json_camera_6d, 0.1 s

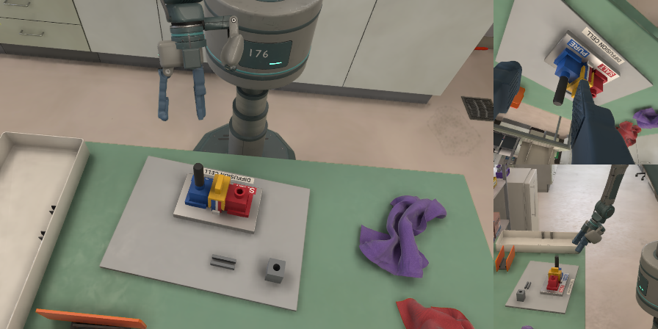R -105 -110 750, 6 90 42, 97 -15 18, 60. Camera 760, 7 -56 -83
{"arm": {"position": [-0.105, -0.110, 0.750], "rotation": [-0.227, -0.402, 0.887, 0.972, -0.148, 0.181], "gripper": 0.060}}

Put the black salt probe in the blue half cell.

{"done": true}
